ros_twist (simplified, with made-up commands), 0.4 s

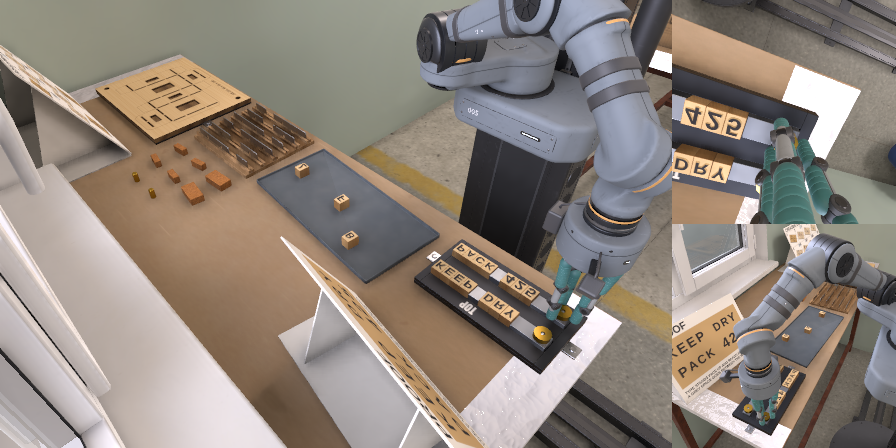R 382 332 841, -3 -1 -100, -89 46 2, 24. Base. Camera 948 442 1474, -48 -55 -69, -74 68 -3

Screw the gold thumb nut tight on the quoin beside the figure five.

twist: {linear: {x: 0.000, y: 0.000, z: 0.000}, angular: {x: -0.01, y: 0.00, z: 0.00}}
gripper: {position: 0.035}
cmd_vel: {linear: {x: 0.000, y: 0.000}, angular: {z: 0.000}}
